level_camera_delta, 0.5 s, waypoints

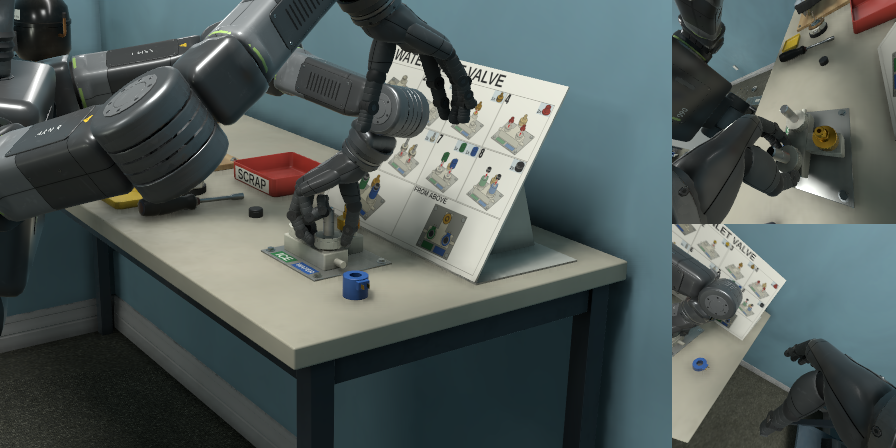R 85 282 1260, 0 100 0, 85 0 52, 96, tips 15 -12 123, 21 106 124, 4 106 125, -13 107 122, -28 104 102. L -8 516 1520, 1 100 2, 93 -1 -36, 34, tips 17 -21 124, 24 -70 125, 6 -69 125, -10 -43 56, -22 -42 51. Camera 564, 0 31 95, 100 -1 0

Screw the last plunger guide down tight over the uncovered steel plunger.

R500500498500500501500 L500488496499446500505t500503500i500497500m500497500r500501501l500500500
